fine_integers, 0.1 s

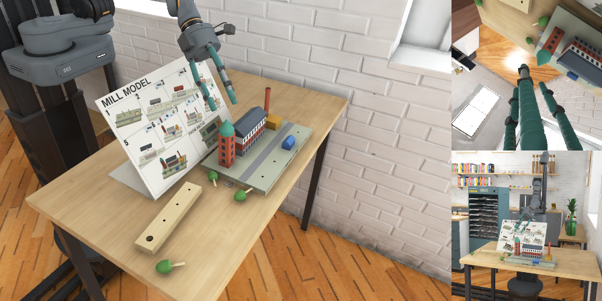R 662 84 236, 68 -31 -67, -61 28 -74, 60. Base. Camera 1066 -548 650, -43 67 -61, 84 54 0
66229,8358,23571,-13640,21239,-9449,5951,0,0,0

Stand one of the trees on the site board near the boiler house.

67029,7294,23550,-14854,19826,-9066,5952,5,7,0
